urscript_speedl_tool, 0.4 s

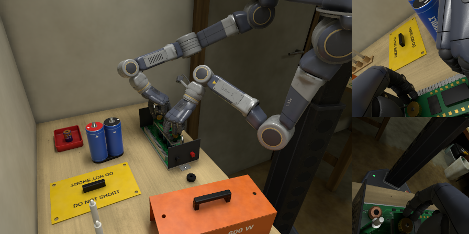R -55 513 865, 0 100 0, 100 0 -2, 26, tips 15 26 125, 24 67 125, 6 68 125, -10 40 66, -21 39 59. L 8 514 737, 0 100 0, 78 0 62, 27, tips 15 -26 125, 24 -68 126, 6 -68 125, -10 -40 66, -21 -39 60. Base. Camera 611, 1 51 86, 100 -3 0

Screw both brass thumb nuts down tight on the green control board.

speedl(in_tool([0.000, 0.001, -0.001, 0.00, 0.00, -0.04]), a=5) # right
rq_move(187) # right
set_thumb([0.000, 0.002, 0.000]) # right
set_index([0.000, 0.000, 0.000]) # right
set_middle([0.000, -0.003, 0.000]) # right
set_ring([0.000, 0.000, 0.000]) # right
set_little([0.000, 0.000, 0.000]) # right
speedl(in_tool([0.000, 0.001, -0.001, 0.00, 0.02, -0.04]), a=5) # left
rq_move(186) # left
set_thumb([0.000, -0.003, -0.001]) # left
set_index([0.000, 0.003, -0.001]) # left
set_middle([0.000, 0.000, 0.000]) # left
set_ring([0.000, 0.000, 0.000]) # left
set_little([0.000, 0.000, 0.000]) # left
set_base([0.000, 0.000, 0.000])
